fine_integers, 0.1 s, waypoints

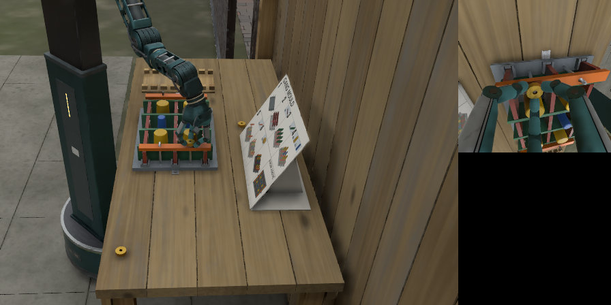R -42 -515 109, -4 20 -98, -22 95 21, 26, tips 0 -21 152, 18 11 152, -18 10 152. Base. Camera -1028 -1502 1054, 63 52 -58, 66 -75 5
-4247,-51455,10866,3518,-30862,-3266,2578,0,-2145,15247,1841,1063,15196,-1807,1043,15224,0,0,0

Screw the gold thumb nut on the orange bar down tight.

-4327,-51366,10834,8995,-29329,-3128,3008,0,-2345,15247,2065,1177,15106,-2064,1176,15165,21,0,-1
